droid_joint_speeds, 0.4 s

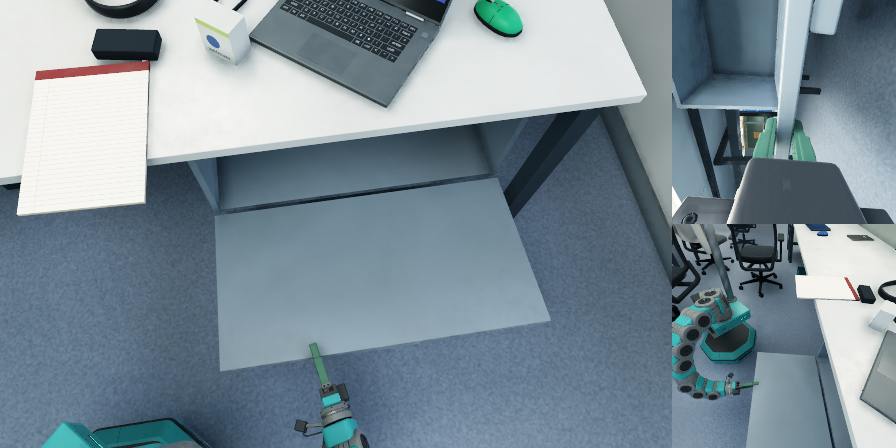R joints 18 27 28 20 48 29 -71, 569 -116 286, 56 82 -13, -9 -9 -99, 16. Torso joints 171. Camera 450 -267 1514, 31 23 -92, 59 -80 0

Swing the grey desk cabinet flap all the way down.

[-0.09, 0.15, -0.05, -0.09, 0.33, 0.15, -0.14, 1.00, 0.002]
